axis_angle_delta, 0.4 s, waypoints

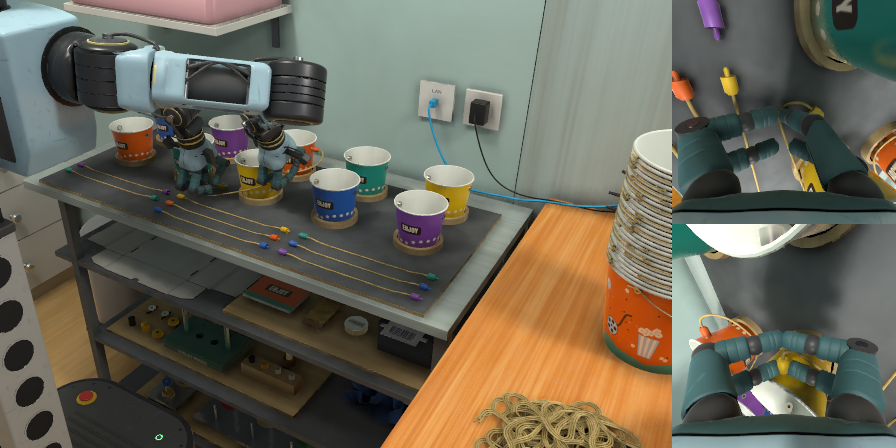R 511 -240 71, 50 10 -86, -87 7 -49, 0, tips 19 -6 106, 19 5 105, -19 11 108, -19 -11 109. L 437 -69 26, 25 0 -97, 97 -3 25, 0, tips 2 1 134, 19 -13 106, -19 -13 105, -19 12 105. Base. Camera -575 -1009 707, 75 44 -50, 51 -86 1

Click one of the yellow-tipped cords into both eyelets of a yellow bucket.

right position: 0.0 0.0 -0.1; rotation: -0.69 0.20 -0.69 0.1; gripper: 0.2; thumb: 0.0 -0.3 0.2; index: 0.0 0.4 0.2; middle: 0.0 -0.2 -0.1; ring: 0.0 0.3 -0.2
left position: -2.3 -1.6 -0.2; rotation: -0.21 0.79 0.57 2.6; thumb: 0.1 -0.7 -0.4; index: 0.0 0.0 -0.1; middle: 0.0 0.0 0.0; ring: 0.0 0.0 0.0
base: 0.0 0.0 0.0
